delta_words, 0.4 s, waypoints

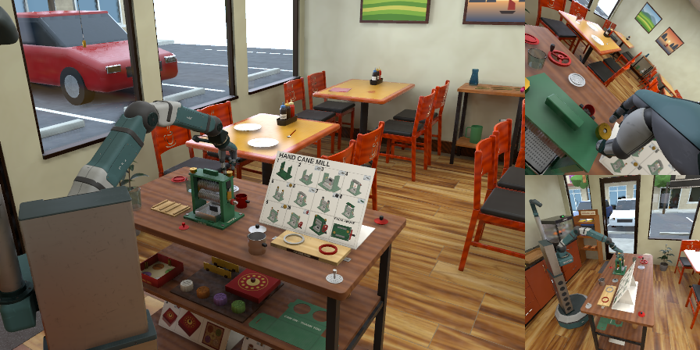R -147 655 1764, 0 100 1, 51 -1 86, 24, tips 15 20 124, 15 74 125, 6 43 74. Base. Camera 878, -1 36 93, 100 2 0

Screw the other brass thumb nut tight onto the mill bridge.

R down 8 tipaway 0 close 1t500500500i500500500m500500500 B500500500
